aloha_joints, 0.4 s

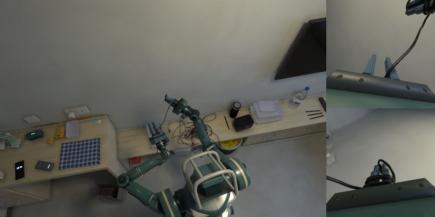R joints 49 -5 -9 99 50 -38 -96, 605 -31 847, 66 61 43, -10 -50 86, 9. L joints 73 38 -79 126 -29 -85 44, 533 115 739, 94 3 33, 23 -77 -60, 26. Torso joints 405. Base. Camera -92 217 1998, 48 -15 -86, -40 -91 -7
[1.282, 0.666, -1.375, 2.201, -0.507, -1.484, 0.760, 0.24, 0.860, -0.082, -0.149, 1.727, 0.869, -0.667, -1.681, 0.08, 0.405, 0.000, 0.000, 0.000]

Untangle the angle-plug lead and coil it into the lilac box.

[1.344, 0.632, -1.436, 2.187, -0.501, -1.591, 0.534, 0.24, 0.816, 0.020, -0.231, 1.709, 0.532, -1.026, -1.601, 0.00, 0.405, 0.000, 0.000, 0.000]
